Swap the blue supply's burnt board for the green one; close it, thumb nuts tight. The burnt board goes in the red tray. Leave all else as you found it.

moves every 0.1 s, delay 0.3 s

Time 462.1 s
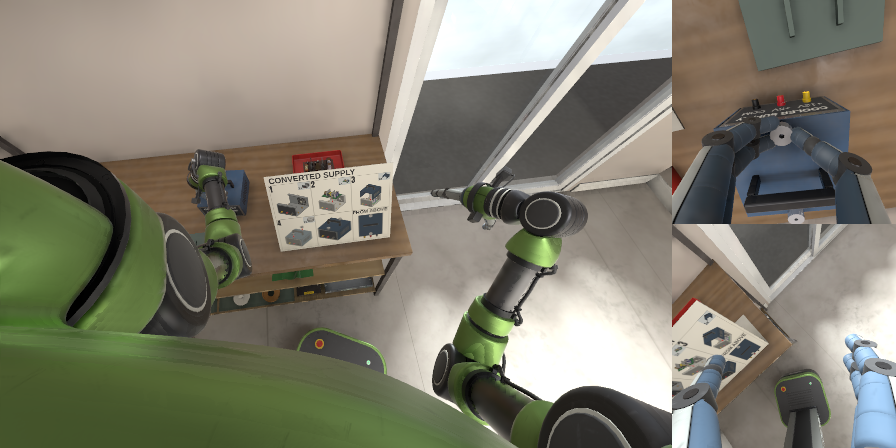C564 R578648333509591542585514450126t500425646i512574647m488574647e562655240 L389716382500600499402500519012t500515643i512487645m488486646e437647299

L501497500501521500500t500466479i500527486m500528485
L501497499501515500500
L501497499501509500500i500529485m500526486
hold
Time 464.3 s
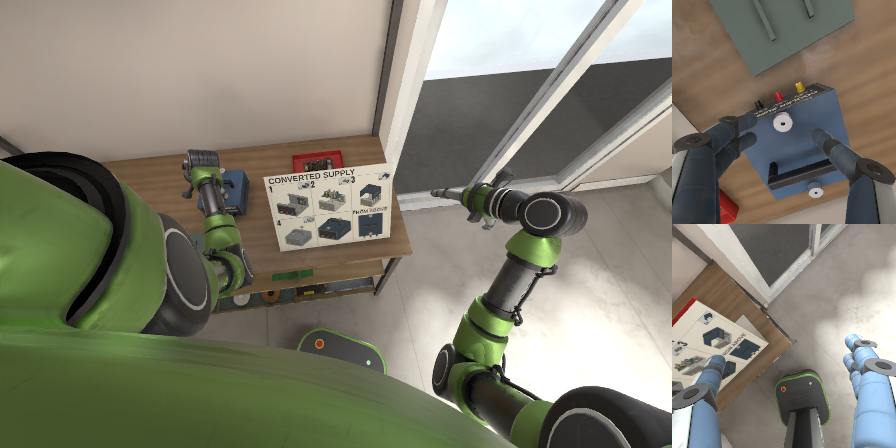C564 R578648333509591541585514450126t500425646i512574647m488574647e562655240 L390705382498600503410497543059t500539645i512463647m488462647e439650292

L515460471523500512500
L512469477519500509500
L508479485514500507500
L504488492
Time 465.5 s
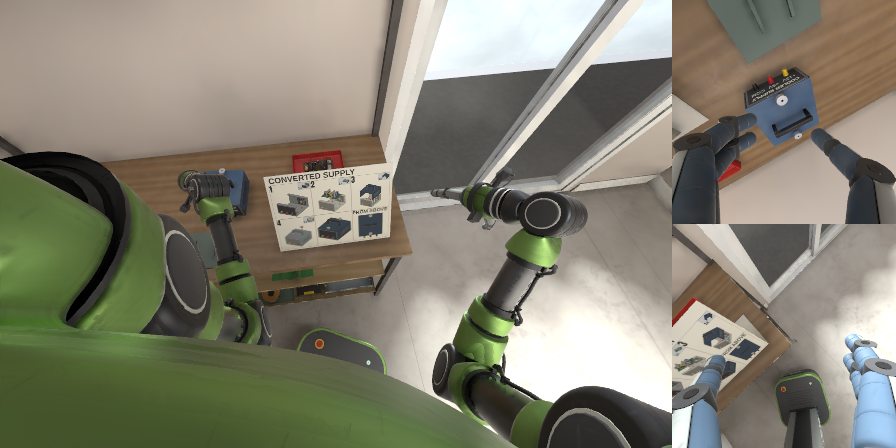C564 R578648333509591542585514450126t500425646i512574647m488574647e562655240 L396685372481591538413466536059t500539645i512463647m488462647e450656264

hold
hold
hold
hold
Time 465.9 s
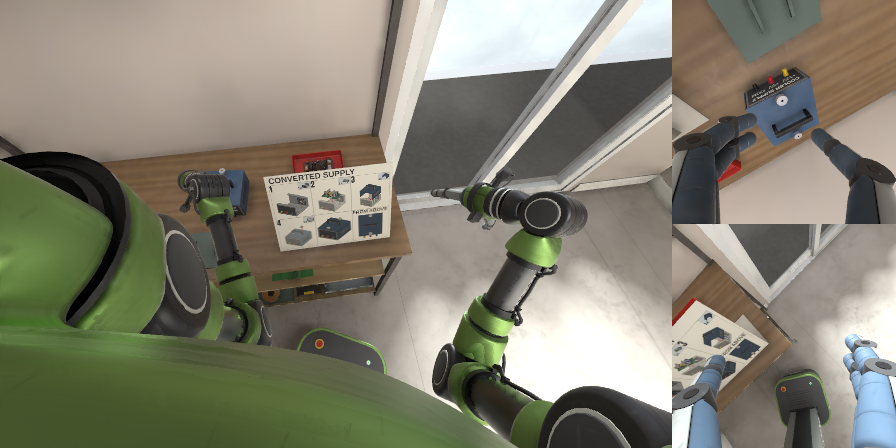C564 R578648333509591542585514450126t500425646i512574647m488574647e562655240 L396686372481591538413466536059t500539645i512463647m488462647e450656264

hold
hold
hold
hold
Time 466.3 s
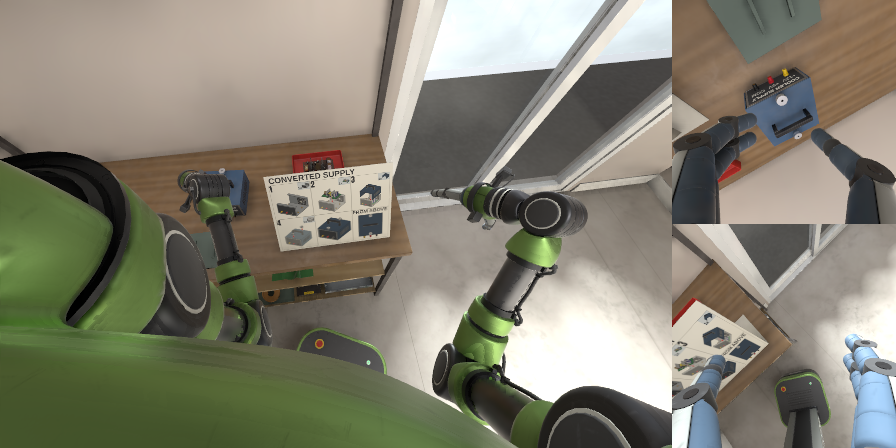C564 R578648333509591542585514450126t500425646i512574647m488574647e562655240 L396686372481591538413466536059t500539645i512463647m488462647e450656264

done
